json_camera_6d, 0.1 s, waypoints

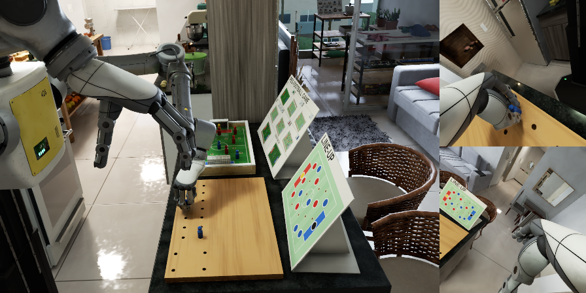R -109 13 533, 5 89 45, 100 -4 -2, 104, tips 9 -10 133, 25 112 135, 7 113 135, -11 113 131. L -105 181 1180, 5 89 45, 41 -43 80, 9, tips 16 -37 134, 26 -64 136, 7 -61 136, -11 -44 71. Base. Camera 730, -5 -89 -45
{"right": {"position": [-0.109, 0.013, 0.533], "rotation": [0.004, -0.454, 0.891, 0.999, -0.038, -0.024], "gripper": 0.104, "thumb": [0.009, -0.010, 0.133], "index": [0.025, 0.112, 0.135], "middle": [0.007, 0.113, 0.135], "ring": [-0.011, 0.113, 0.131]}, "left": {"position": [-0.105, 0.181, 1.180], "rotation": [-0.911, -0.147, 0.386, 0.410, -0.431, 0.804], "gripper": 0.009, "thumb": [0.016, -0.037, 0.134], "index": [0.026, -0.064, 0.136], "middle": [0.007, -0.061, 0.136], "ring": [-0.011, -0.044, 0.071]}, "base": [0.000, 0.000, 0.000]}

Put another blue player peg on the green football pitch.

{"right": {"position": [-0.109, 0.013, 0.533], "rotation": [0.004, -0.453, 0.891, 0.999, -0.039, -0.024], "gripper": 0.104, "thumb": [0.009, -0.010, 0.133], "index": [0.025, 0.112, 0.135], "middle": [0.007, 0.113, 0.135], "ring": [-0.011, 0.113, 0.131]}, "left": {"position": [-0.105, 0.181, 1.180], "rotation": [-0.916, -0.147, 0.373, 0.399, -0.427, 0.811], "gripper": 0.000, "thumb": [0.017, -0.046, 0.132], "index": [0.025, -0.059, 0.134], "middle": [0.007, -0.059, 0.134], "ring": [-0.011, -0.044, 0.068]}, "base": [0.000, -0.001, 0.000]}
